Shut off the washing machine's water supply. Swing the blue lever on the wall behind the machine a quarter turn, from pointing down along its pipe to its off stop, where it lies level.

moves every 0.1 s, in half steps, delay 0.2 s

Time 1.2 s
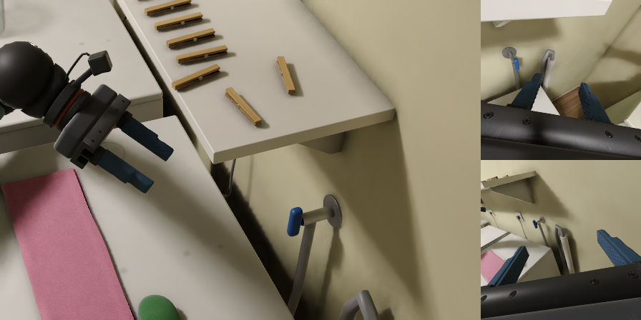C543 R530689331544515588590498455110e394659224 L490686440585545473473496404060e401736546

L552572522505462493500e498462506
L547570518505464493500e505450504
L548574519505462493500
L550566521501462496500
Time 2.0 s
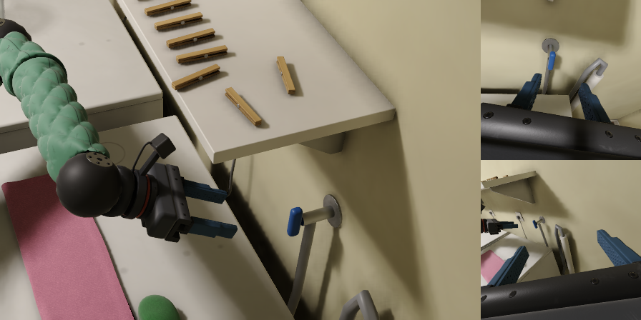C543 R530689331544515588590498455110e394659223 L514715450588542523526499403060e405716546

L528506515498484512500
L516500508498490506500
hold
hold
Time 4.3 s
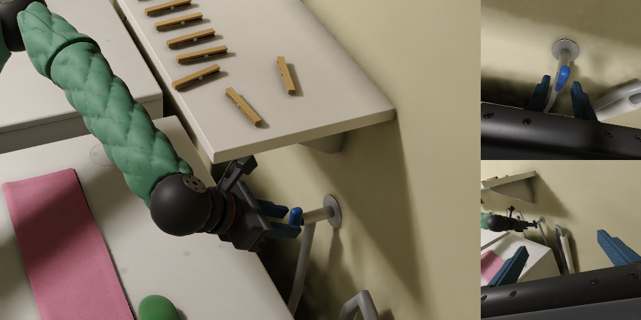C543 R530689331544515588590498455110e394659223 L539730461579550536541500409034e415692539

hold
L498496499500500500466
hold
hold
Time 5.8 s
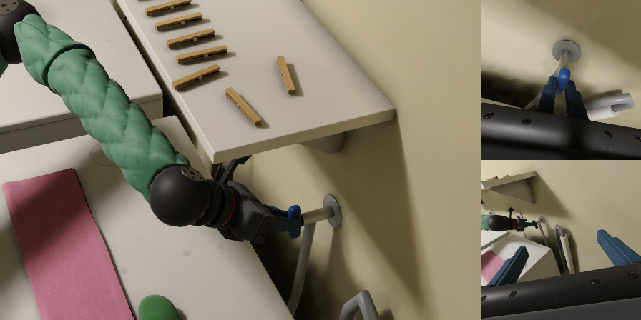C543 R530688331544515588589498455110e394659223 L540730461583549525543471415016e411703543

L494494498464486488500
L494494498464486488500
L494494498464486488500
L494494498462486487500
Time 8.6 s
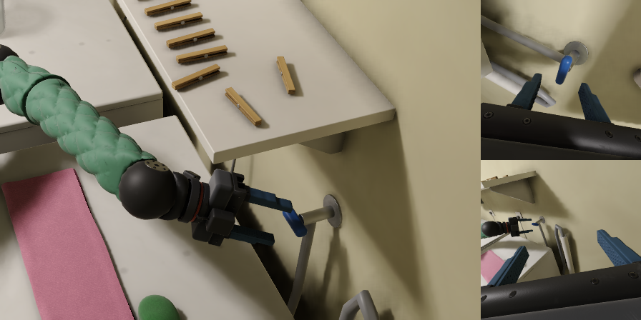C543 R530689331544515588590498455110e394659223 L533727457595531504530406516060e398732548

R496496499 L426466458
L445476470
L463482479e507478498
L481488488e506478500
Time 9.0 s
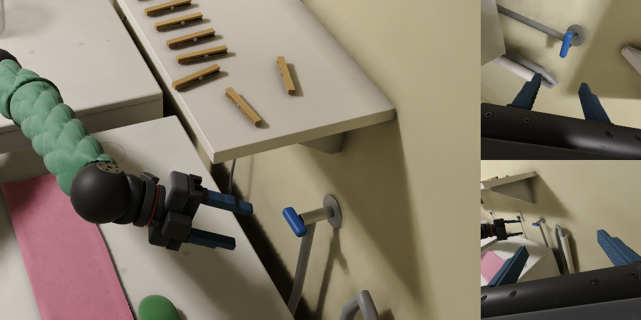C543 R529689331544514588590498455110e394659223 L516720448595531505530406516060e398734548

Le507482498
hold
hold
hold
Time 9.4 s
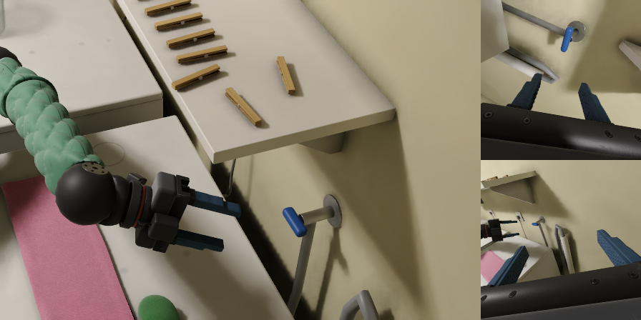C543 R530689331544515588590498455110e394659223 L514719446595532505530406516060e398733548

hold
hold
hold
hold
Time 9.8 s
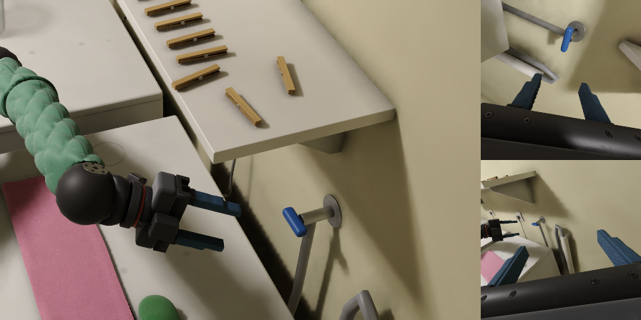C543 R530689331544515588590498455110e394659223 L514719446595532505530406516060e398733548

hold
hold
hold
hold
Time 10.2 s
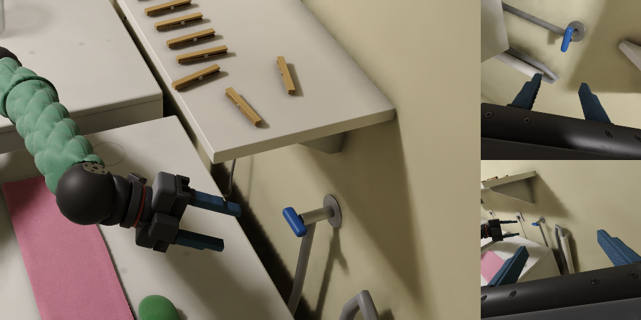C543 R530689331544515588590498455110e394659223 L514719446595532505530406516060e398733548

done
